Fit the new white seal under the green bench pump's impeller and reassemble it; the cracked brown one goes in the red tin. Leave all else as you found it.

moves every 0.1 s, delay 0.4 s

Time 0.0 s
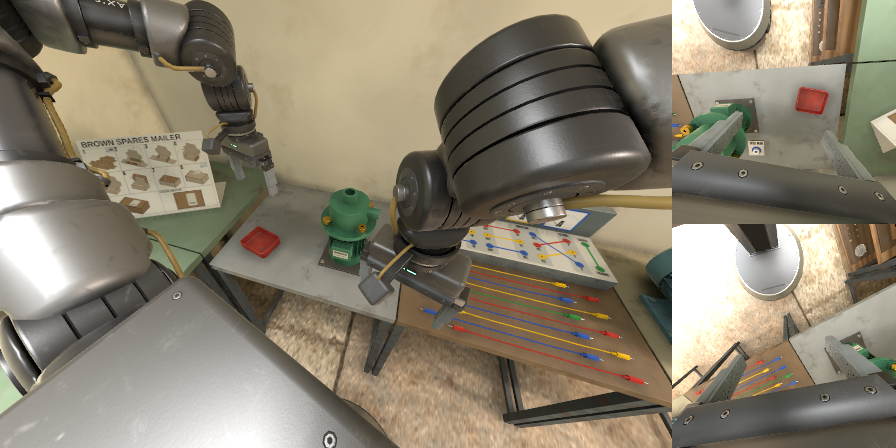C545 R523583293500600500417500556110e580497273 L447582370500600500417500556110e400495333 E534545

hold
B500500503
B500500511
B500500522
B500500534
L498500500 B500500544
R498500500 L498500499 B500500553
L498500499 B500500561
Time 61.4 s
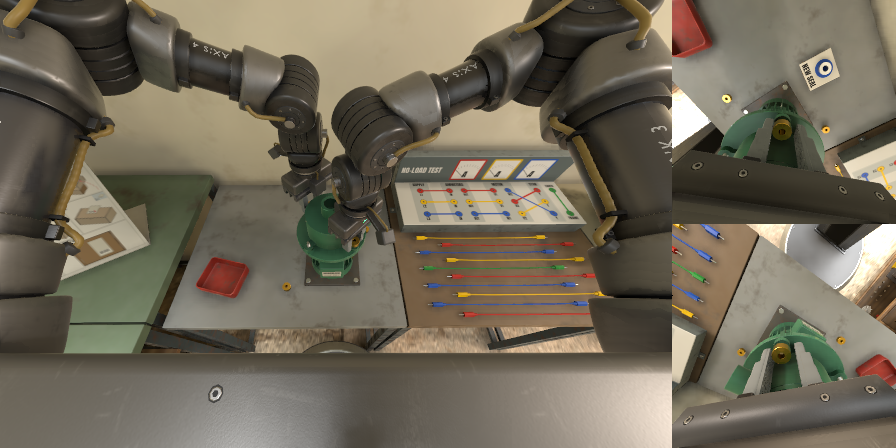C555 R508613320500600500429500429030e563520330 L482614345500600500571500571030e429516328 E500555

R497500500501502499500 L504501501499503501500
R495500502500506500500 L506500499500508501500
R496500502500509500500e495498499 L504500498500512500500
R497500502500510500500 L504500497500513500500
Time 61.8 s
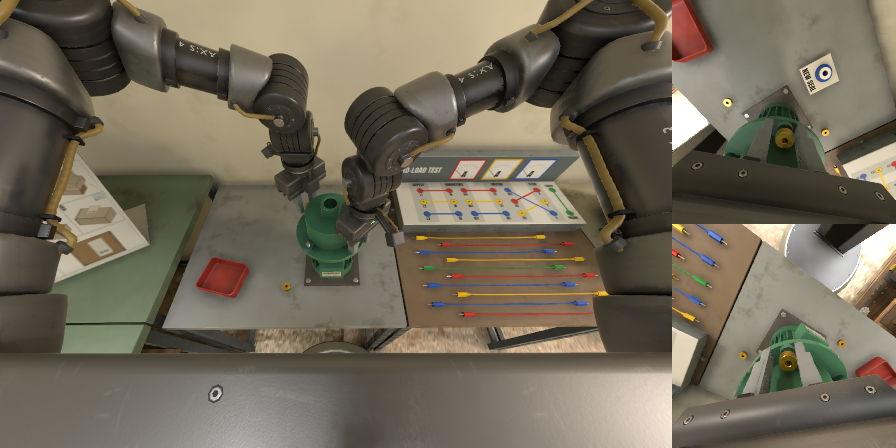C555 R512613318500600500430499429030e567521330 L478613347501600501570499571030e426516328 E500555

R497500502500508500500 L502500497500510500500
R499500501500504500500 L501499499
R500500500
hold
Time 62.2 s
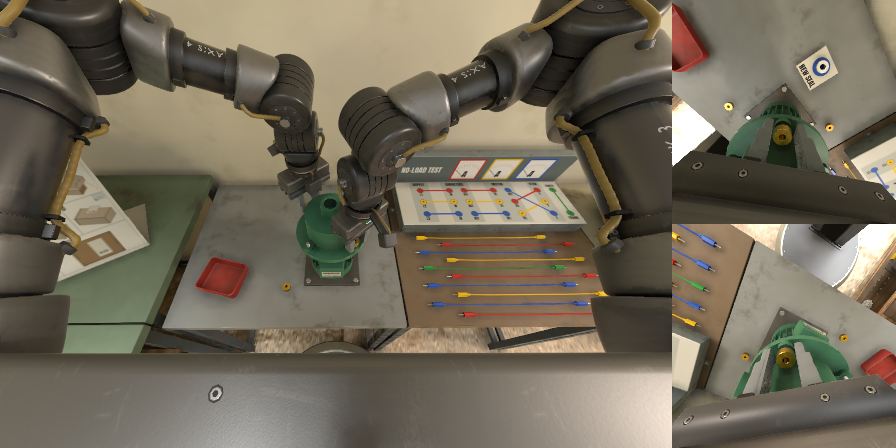C555 R510613319500600500422500438030e564520330 L481614347500600500581500559030e429516328 E500555

hold
R500500499500500500470 L500500500500500500470
hold
R500500500
hold
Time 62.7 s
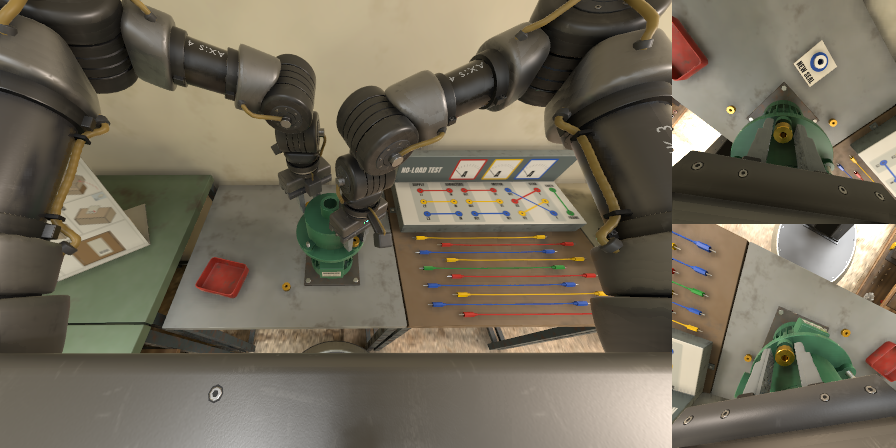C555 R509613319500600500420500441030e564520330 L481613346500600500583500556030e429515328 E500555

R500500500500488500500 L501500499500489500500
R501500500500468500500 L500500499500468500500e498503501
R501499500500466500500 L500499498500465500500
R501497500500481500500 L501497498500481500500
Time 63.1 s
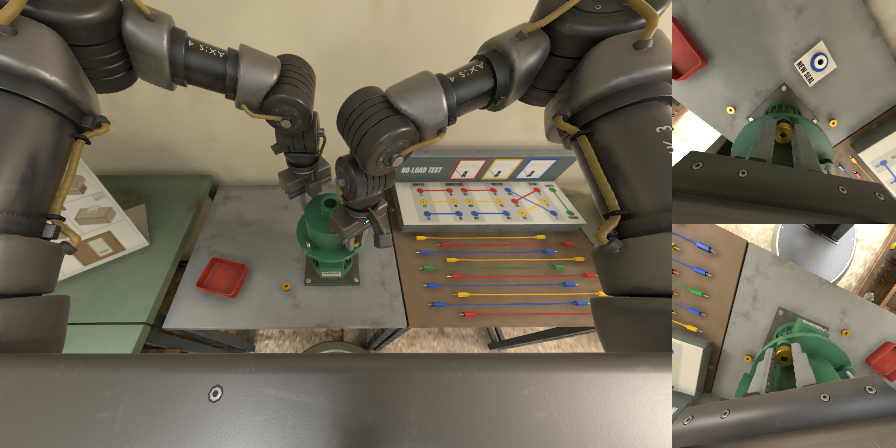C555 R509613319500600500420500441022e564520330 L481613346500600500583500556022e429515328 E500555

R500496500 L501496499
hold
hold
hold
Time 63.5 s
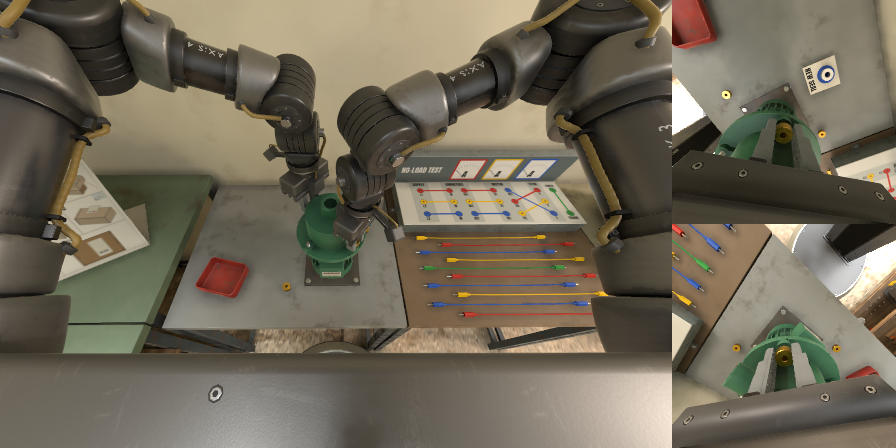C555 R510613319500600500444500417022e564520330 L481613346500600500559500580022e429516328 E500555

R500492499 L501492499
R501482499 L500482499
R506470497 L495470500500499500500
R512464493e516469487 L485464501500498500500
